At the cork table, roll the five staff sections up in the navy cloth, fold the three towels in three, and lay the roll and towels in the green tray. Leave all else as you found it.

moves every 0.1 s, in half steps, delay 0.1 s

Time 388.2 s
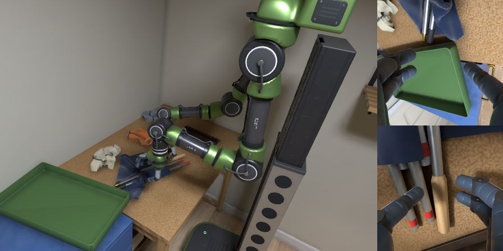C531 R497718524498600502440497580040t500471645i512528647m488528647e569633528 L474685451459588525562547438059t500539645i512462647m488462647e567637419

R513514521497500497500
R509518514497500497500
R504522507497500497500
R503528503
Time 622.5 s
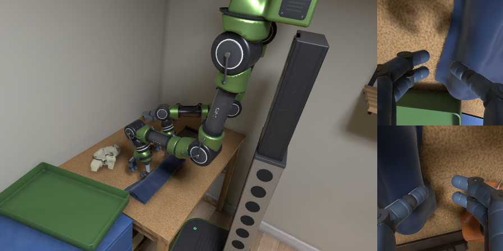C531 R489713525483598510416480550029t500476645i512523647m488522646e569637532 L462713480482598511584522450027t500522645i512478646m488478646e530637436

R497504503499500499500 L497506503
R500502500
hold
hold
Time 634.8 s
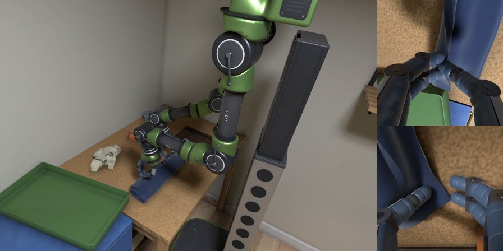C531 R494728534504600498414504551023t500480645i512520646m488521646e553633536 L471707471475596515582529451000t500507645i512496647m488497646e543637428

Rt500497501
hold
Rt500504501i500496500m500496500
R507506499
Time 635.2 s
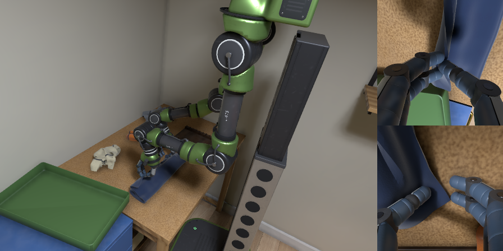C531 R494728534504600498414505551023t500480645i512520646m488521646e553633536 L470707471475596515582529451000t500507645i512496647m488497646e543637428

R508506497i500496500m500496500
R508508497t500499500i500495500m500496500
R508508497m500496500
R510508496i500495500m500496500
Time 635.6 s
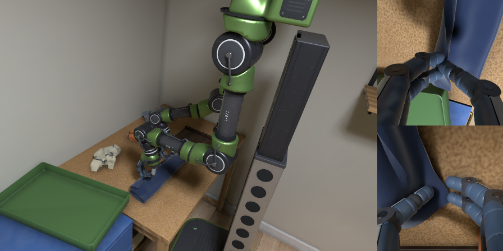C531 R494727533504600498414505551015t500483645i512515646m488516646e554634536 L471707471475596515582529451000t500507645i512496647m488497646e543637428

R510508496i500495500m500496500
Ri500495500m500496500
Ri500495500m500495500
Ri500495500m500495500
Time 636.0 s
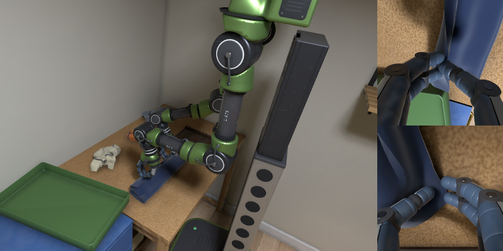C531 R495728533504600498414504551009t500484644i512509647m488511646e555634535 L470707471475596515582529451000t500507645i512496647m488497646e543637428

Ri500495500m500495500
Ri500495500m500495500
Ri500495500m500495500
Ri500496500m500495500
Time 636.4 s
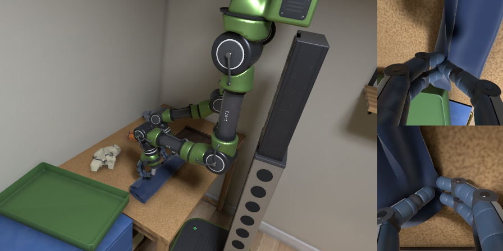C531 R495728533504600498414504551003t500485644i512504647m488506647e555634535 L471707471475596515582529451000t500507645i512496647m488497646e543637428

Rt500498501i500499499m500499499
Rt500506499i500493497m500494497
Rt500514495i500488494m500488494
Rt500517492i500485492m500486492
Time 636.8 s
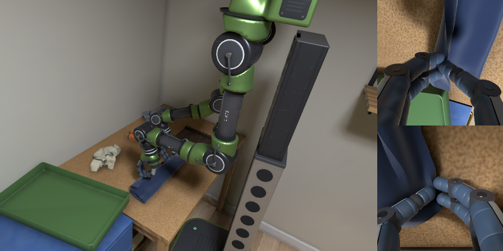C531 R496728533504600498414504551000t500487643i512500646m488501645e555634535 L471707471475596515582529451000t500507645i512496647m488497646e543637428

Rt500516493m500488494
Ri500488493m500489494
hold
Ri500488494
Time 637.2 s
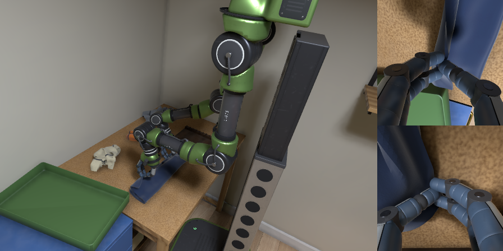C531 R495728533503600498414504551000t500492642i512497644m488497644e555634535 L470707471475596515582529451000t500507645i512496647m488497646e543637428

hold
hold
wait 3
R503496500501500501500
R504490501503500503500
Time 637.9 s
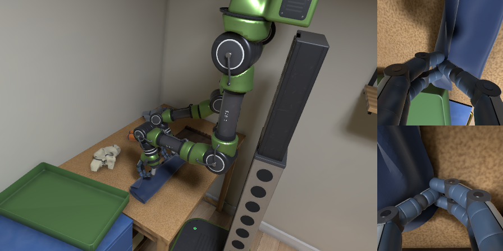C531 R495728533503600498414504551000t500492642i512496644m488497644e555634535 L470707471475596515582529451000t500507645i512496647m488497646e543637428

R506478500504500507500
R507466501506500511500
R511456500509500514500
R514450500511500517500
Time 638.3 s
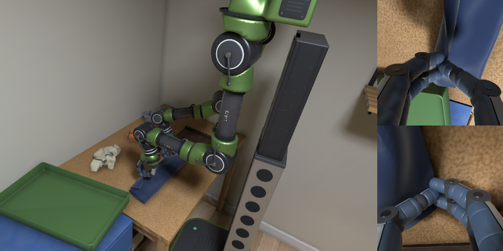C531 R496725533500600500414500551000t500492642i512496645m488497644e560635535 L470707471475596515582529451000t500507645i512496647m488497646e543637428

R521450498511500520500
R527450496511500520500
R532452493511500520500i500492494m500491495
R534452491511500520500
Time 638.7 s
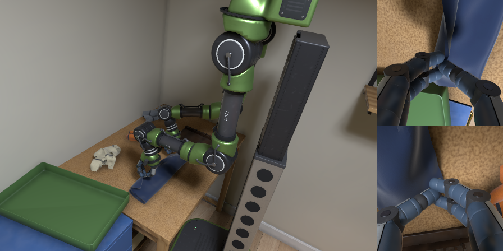C531 R499716533488599507415486551000t500492642i512496645m488497644e576638533 L471707471475596515582529451000t500507645i512496647m488497646e543637428

R532458490510500518500
R531464489509500517500t500510496i500493496m500493496
R525474491507500513500t500503499i500498498m500498499
R520482494506500508500t500497502i500503501m500503501
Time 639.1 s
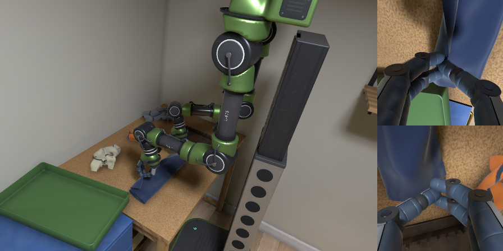C531 R504709531478597513417475549000t500492642i512497644m488497644e586637533 L471707471475596515582529451000t500507645i512496647m488497646e543637428

Rt500494502i500505501m500505501
Rm500504501
Ri500502501m500502501
Rt500506498i500495498m500495498
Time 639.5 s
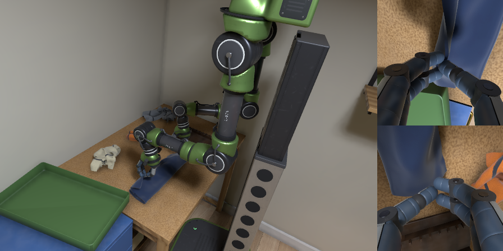C531 R506707531475596515418471549000t500488644i512501645m488502645e591637533 L470707471475596515582529451000t500507645i512496647m488497646e543637428

Rt500499501i500502501m500502501
Rt500500502
R504498499t500500502 L504496499501500501500
R507494496501500501500t500502501 L510494496
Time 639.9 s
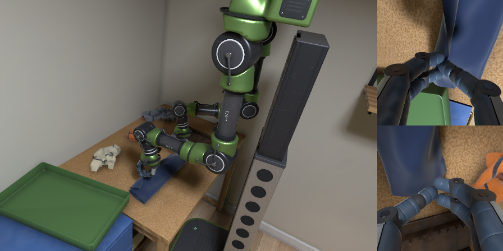C531 R506707531475596515418471549000t500488645i512503646m488503646e591637533 L470707471475596515582529451000t500507645i512496647m488497646e543637428

R516488490501500504500t500504501 L517486491503500506500
R528478483504500507500t500505500 L527480484504500507500
R539476477506500508500t500505500 L539476477504500510500
R549476473506500511500t500507496i500495498m500495498 L548476471506500511500
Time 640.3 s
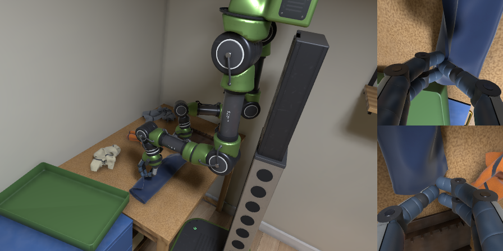C531 R508706530473595516418469548000t500491646i512504646m488504646e594637533 L472706470473595516582531451000t500507645i512496647m488497646e547637425

R555484470506500511500t500514492i500489495m500489495 L554482469506500511500
R558492467t500514492i500488494m500487494 L558490467
R558498467t500507497i500494498m500494498 L559498466504500504500
R559502466501500501500t500500501i500499500m500499500 L559502466
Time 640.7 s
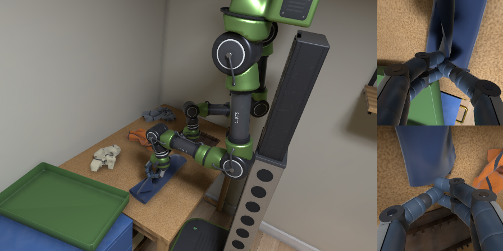C531 R517702524468593520420462547000t500496643i512501645m488501645e606634538 L482702464468593519579538452000t500507645i512496647m488497646e561634417

R558506467t500499500i500500501m500500501 L558506464
R556508466i500499500m500499500 L556508466
R555512467i500499499m500499499 L555512467
R555520467t500502500m500499499 L554520469
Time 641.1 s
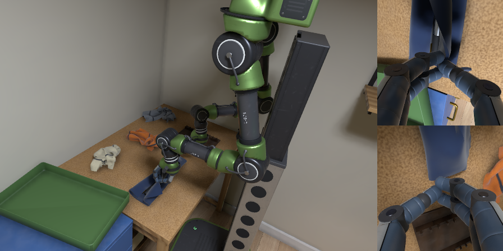C531 R527703518467592520421461547000t500493644i512502646m488502646e612631545 L492703458467592520579539453000t500507645i512496647m488497646e570630411

R551526471t500502500 L551526471499500499500
R545528474497500497500 L547528473
R535526479 L535526479
R527520484 L524520484
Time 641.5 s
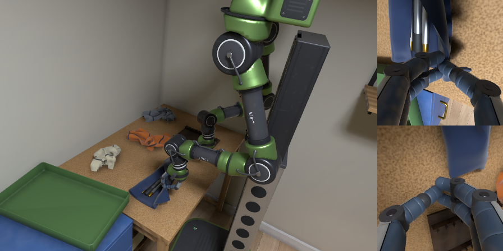C531 R535707514467592520421461547000t500494645i512503646m488502646e613630550 L500707454467592520579538453000t500507645i512496647m488497646e575627408

R516512490 L516512490
R507506496 L507506496
hold
hold
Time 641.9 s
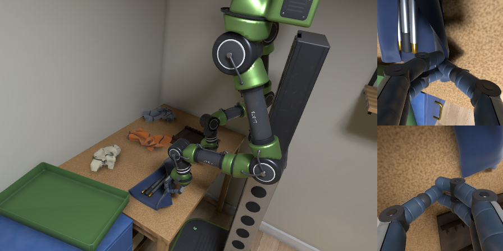C531 R538710512468593520420463548000t500494645i512503646m488503646e613630553 L503710452468593520579538452000t500507645i512496647m488497646e577625407

hold
hold
hold
hold
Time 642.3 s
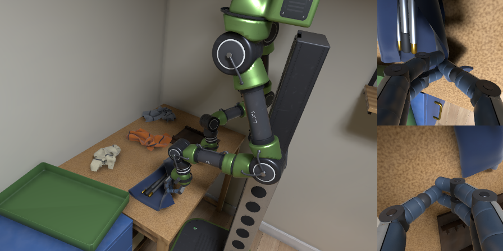C531 R538710512468593519420463548000t500494645i512503646m488503646e613630553 L503710452468593519579538452000t500507645i512496647m488497646e577625407

R497500500 L499500501
hold
hold
hold
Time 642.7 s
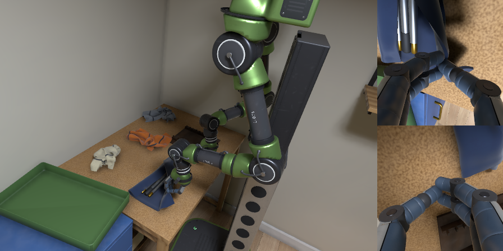C531 R538710512468593519420463548000t500494645i512503646m488503646e613630552 L503710452468593519579538452000t500507645i512496647m488497646e577626407

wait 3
R494496500499502501500
R484492501499504501500
R467484502496512501500
R450476499493518501500
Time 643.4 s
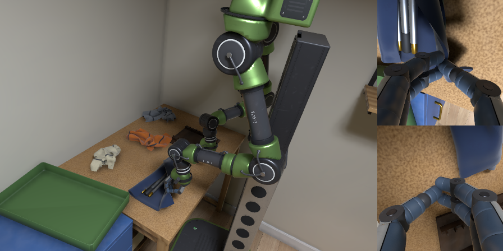C531 R536709512468593519421463549000t500494645i512503646m488503646e613630552 L503710452468593519579538452000t500507645i512496647m488497646e577626407

R436472496490524501500
R428470493489526503500
R426474489489528503500
R426480483489528503500
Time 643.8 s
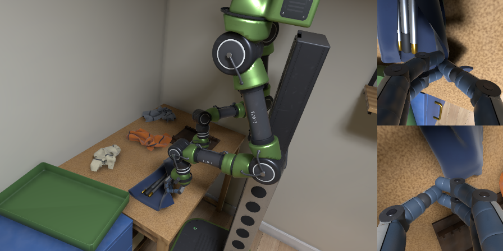C531 R526704511470594518429465562000t500494645i512503646m488503646e610632545 L503710452468593519579538452000t500507645i512496647m488497646e577626407

R426490478490530501500
R426496472489530500500
R426502464489530500500
R426504458487528499500
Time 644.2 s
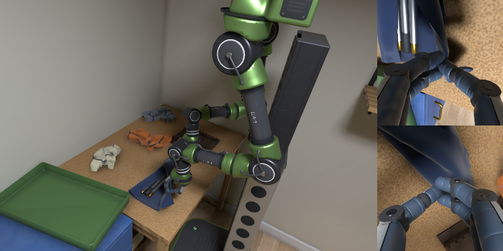C531 R513703507472595517442469575000t500494645i512503646m488503646e600635540 L503710452468593519579538452000t500507645i512496647m488497646e577626407

R425508451487530499500
R426510449487530499500
R432514447487530499500
R442518448489528497500
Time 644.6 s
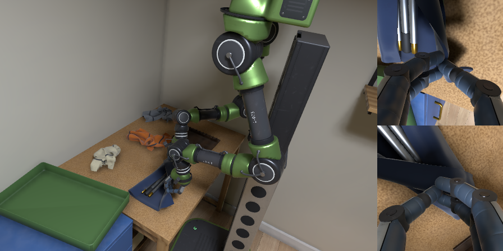C531 R499705498477596515458476587000t500494645i512503646m488503646e585637534 L503710452468593519579538452000t500507645i512496647m488497646e577626407

R456524448487526496500
R469530452486524492500
R481546459484522487500
R489560466484518482500
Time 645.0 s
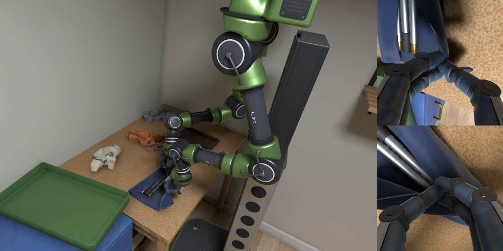C531 R492710489483598511471485594000t500494645i512503646m488503646e575637531 L503710452468593519579538452000t500507645i512496647m488497646e577626407

R497568477484512482500
R504562487489506483500
R508548494491502489500
R508530497494500492500
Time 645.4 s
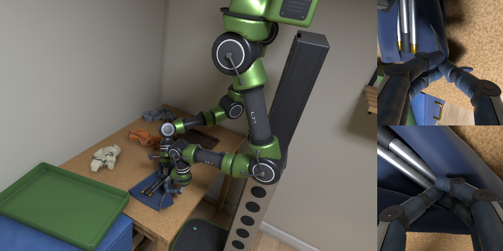C531 R492721486494600504475494597000t500494645i512503646m488503646e568637528 L503710452468593520579538452000t500507645i512496647m488497646e577626407

R506516500t500504498i500495498m500496498
R503506500t500512494i500489496m500490496
Rt500518489i500484492m500485492
hold
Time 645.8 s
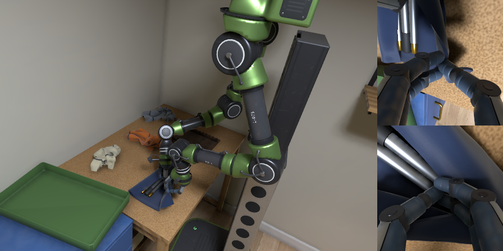C531 R493723486496600503475496597000t500496644i512501646m488501645e567636528 L503710452468593520579538452000t500507645i512496647m488497646e577626407

Rt500516491
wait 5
R507498501
R511498503
R523500506500504500500
R533502507
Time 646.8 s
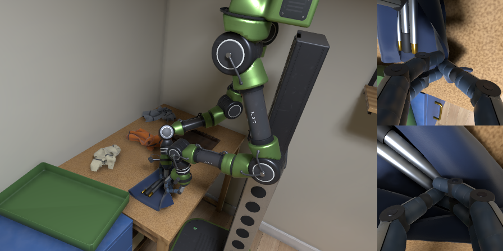C531 R494723486496600503475496597000t500497643i512500645m488500645e568637528 L503710452468593520579538452000t500507645i512496647m488497646e577626407

R541504510499506501500 L504500499
R547504513499508501500
R548506517500510500500 L506502497499500499500
R547508518499510499500
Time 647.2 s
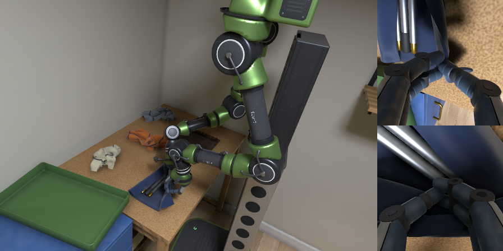C531 R502724488496600503479497598000t500497643i512500645m488500645e576637531 L503710452468593519580538452000t500507645i512496647m488497646e577625407

R545512522497510497500 L506504497
R544512524497510497500 L506504497499500499500
R545512525497510497500 L506506497
R544510524497510497500 L507506499499500499500
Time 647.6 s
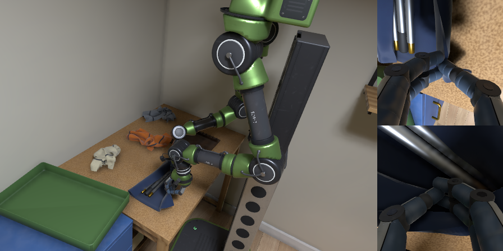C531 R508726491497600501484498599000t500497643i512500645m488500645e582638533 L504711451469593519580537452000t500507645i512496647m488497646e577625407

R547508524500508497500 L508510497499500499500
R547506521500508497500 L510512496499500496500
R548504520499508499500 L513516493
R550502518499508499500 L513518493499500496500
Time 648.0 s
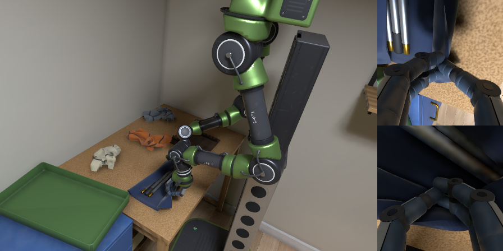C531 R517727495499600501490499600000t500497643i512500645m488500645e591637536 L505713450470594518580535452000t500507645i512496647m488497646e577626407

R550502518499506499500 L513520493
R548500517500506500500 L513520493497500497500
R550502515500506500500 L513520493497500497500
R551500514500506500500 L513520493497500497500
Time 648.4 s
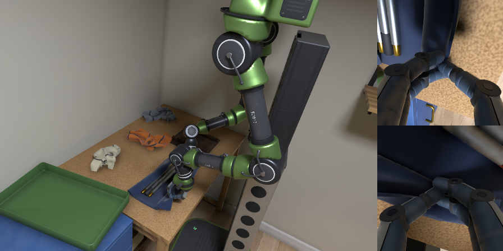C531 R524727498499600500494500600000t500497643i512500645m488500645e597636538 L507716449472594517581533451000t500507645i512496647m488497646e577625407

R550500512 L513520493499500496500
R550500512500504500500 L511520494497500494500
R551502511 L511520494
R551500508500504500500 L511520494496500496500
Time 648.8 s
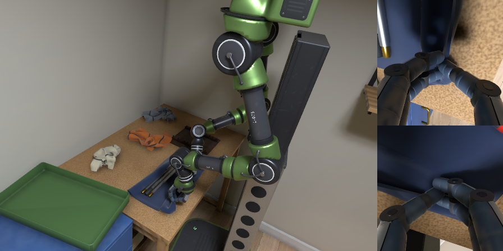C531 R533727500500600500496500600000t500497643i512500645m488500645e605634540 L509720448474595516582530451000t500507645i512496647m488497646e577626407

R551500505 L508518494496500496500
R551500505 L507516496497500494500
R552500504499502499500 L507514496
R551500503 L506514497499500496500
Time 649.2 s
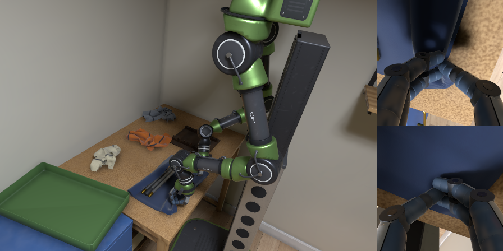C531 R542727501500600500498500600000t500497643i512500645m488500645e612631544 L511723447477596514583527450000t500507645i512496647m488497646e575627408

R547500501 L506512497497500497500
R541500501t500513493i500490494m500490494 L503510497497500497500
R531500500t500507497i500493497m500494497 L501506499
R521500498t500513493i500489494m500489494 L500504500500500497500
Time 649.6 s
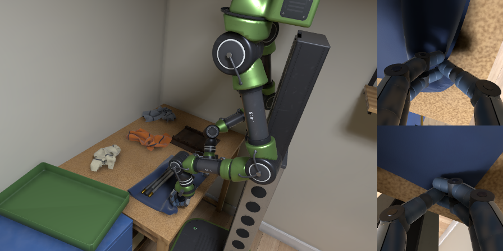C531 R550727501500600500499500600000t500497643i512500645m488500645e617629548 L512725447478597513583525450000t500507645i512496647m488497646e574627408

Rt500516491i500486493m500487493 L500502500
R504500499
hold
Ri500487493
hold
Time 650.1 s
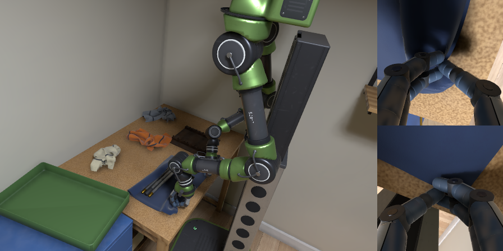C531 R552728501500600500499500600000t500497643i512500645m488500645e618628550 L512725447479597513583524450000t500507645i512496647m488497646e574627409

hold
L504500499
L508502494499500499500
L518502490497500497500
L524504484496500496500
L523504486
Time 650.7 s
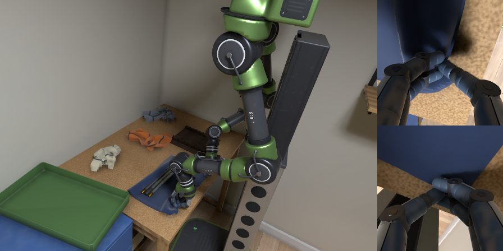C531 R552728501500600500499500600000t500497643i512500645m488500645e618628550 L514726446480597512583523450000t500507645i512496647m488497646e575627409

L517502489499500496500
L511502494
hold
hold
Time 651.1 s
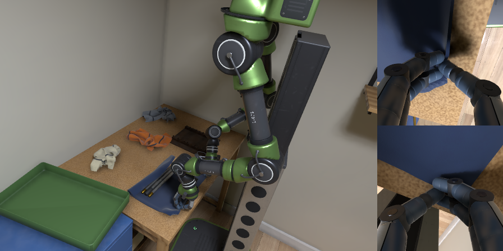C531 R552728501500600500499500600000t500497643i512500645m488500645e618628550 L517726444482598511584521450000t500507645i512496647m488497646e576626408

hold
R500494500501496501500t500514492 L501500499t500479488i500518491
R500490500503494503500t500507496i500496496m500495497 L503500497499500499500t500487492i500509494m500506496
R500486500503492503500t500491501i500511500m500511501 L503498497497500497500t500504498i500493498m500491500
R501486501503492503500t500481503i500517501m500521502 L503498497496500496500t500516500i500487499m500482501
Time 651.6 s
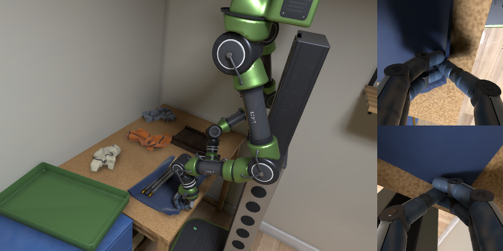C531 R552727501499600500497500600000t500497643i512500645m488500645e618628551 L517726444483598511584520450000t500507645i512496647m488497646e576626408

R500484500503492503500t500480503i500516502 L504500499t500519501i500481500m500480501
R501484499503492503500i500515502m500514501 L506500497499500496500i500484501m500486501
R501484499501490504500 L506500497499500496500t500506501i500491501
R500486500501490504500 L503500497499500496500t500501500i500498500m500498500
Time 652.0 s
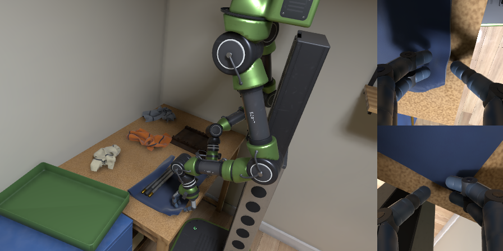C531 R552724501498600502492498600024t500478646i512517647m488520647e619627553 L518726443485598509584518449028t500524645i512479646m488479646e575626408

L501500499t500499500
R500496500501498501500
hold
hold
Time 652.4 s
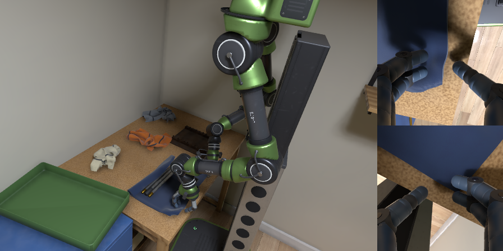C531 R552723501496600502488497599029t500476646i512523647m488523647e619627554 L518726443486599508585516449030t500524645i512477646m488477646e575627408

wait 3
R499500499
hold
hold
R499496499501496501500 L501496499
R497492500501494501500 L501494499
R494484500504488504500 L504486499
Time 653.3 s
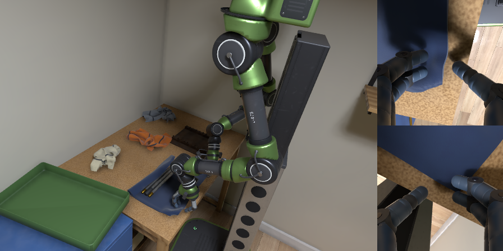C531 R552722501495600503488497599030t500476646i512523647m488523647e619627554 L518726443486599508585516449030t500524645i512477646m488477646e575627408

R492478500506482506500 L504480499
R487472499507476507500 L504474499
R483470500507472507500 L501472499
R477470500510470507500 L497470500
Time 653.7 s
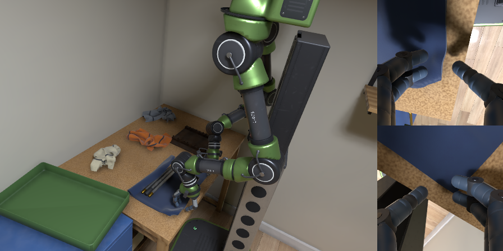C531 R550719501492600505479493597030t500476646i512523647m488523647e619627555 L519723442486599508585516449030t500524645i512477646m488477646e577626407

R473474502513470504500 L493470504501500501500
R467478502513470501500 L484470510501500504500
R463480503513470499500 L476470519503500506500
R456480504513470499500 L465470527504500507500
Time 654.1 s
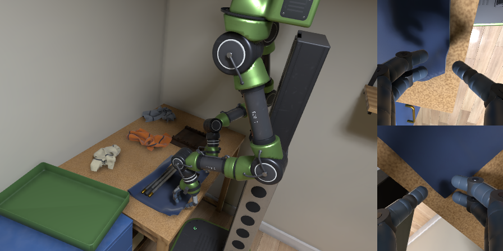C531 R546714501488599509462487591030t500476646i512523647m488523647e616628554 L518718443486599509585517449030t500524645i512477646m488477646e578625406

R452482506513470499500 L456472533504500507500
R449486509514470500500 L449476537
R446490512514468500500 L445480538503500506500
R444494517511470500500 L444488540
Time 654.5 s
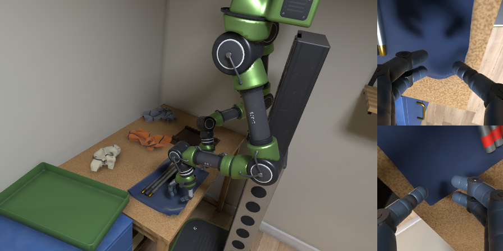C531 R538711502486598514446480582030t500476646i512523647m488523647e610631548 L511713448482598511584521450030t500524645i512477646m488477646e575627407

R441496520510470499500 L442492541504500504500
R435498523506470500500 L435496546
R428498527503470500500 L431498547
R421500531503472500500 L422500553
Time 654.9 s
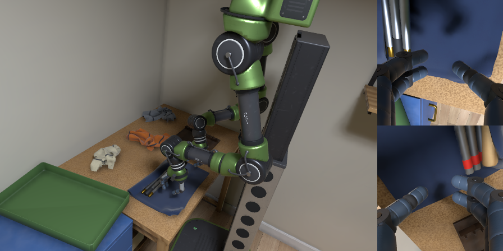C531 R528711506483597517432476569030t500476646i512523647m488523647e603634542 L501711455480597513583524450030t500524645i512477646m488477646e567631411

R415502534500472500500 L418500554
R417502533500474500500 L418498554
R424502531500476500500 L425498550
R442502524503482500500 L444498540
